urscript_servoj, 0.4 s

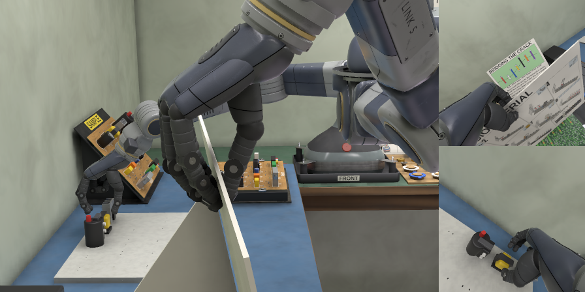R joints 12 85 -100 50 70 -43 36, 705 -45 70, 5 1 -100, 97 25 5, 44, tips 15 17 124, 24 77 126, 7 76 125, -10 40 66, -21 39 59. L joints 104 101 -39 34 85 -110 -45, 170 716 377, -3 -10 -99, -97 -24 5, 0, tips 15 -40 123, 21 -53 125, 4 -50 124, -13 -49 121, -28 -50 109. Torso joints 536. Base. Camera 7 1209 531, 30 -93 -22, -95 -30 -3
servoj([0.2082, 1.4748, -1.7477, 0.8758, 1.2131, -0.7557, 0.6285]) # right
rq_move(138) # right
set_thumb([0.015, 0.017, 0.124]) # right
set_index([0.024, 0.077, 0.126]) # right
set_middle([0.007, 0.076, 0.125]) # right
set_ring([-0.010, 0.040, 0.066]) # right
set_little([-0.021, 0.039, 0.059]) # right
servoj([1.8155, 1.7713, -0.6828, 0.5988, 1.4791, -1.9206, -0.7936]) # left
rq_move(255) # left
set_thumb([0.015, -0.040, 0.123]) # left
set_index([0.021, -0.053, 0.125]) # left
set_middle([0.004, -0.050, 0.124]) # left
set_ring([-0.013, -0.049, 0.121]) # left
set_little([-0.028, -0.050, 0.109]) # left
set_torso([0.536])
set_base([0.000, 0.000, 0.0000])

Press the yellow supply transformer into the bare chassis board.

servoj([0.2053, 1.4348, -1.7583, 0.8649, 1.1714, -0.7163, 0.6510]) # right
rq_move(166) # right
set_thumb([0.015, 0.022, 0.124]) # right
set_index([0.024, 0.070, 0.126]) # right
set_middle([0.007, 0.071, 0.125]) # right
servoj([1.8158, 1.7728, -0.6822, 0.5983, 1.4798, -1.9214, -0.7932]) # left
set_thumb([0.017, -0.074, 0.104]) # left
set_index([0.019, -0.031, 0.114]) # left
set_middle([0.005, -0.041, 0.118]) # left
set_ring([-0.011, -0.045, 0.120]) # left
set_base([0.000, 0.000, -0.0001])
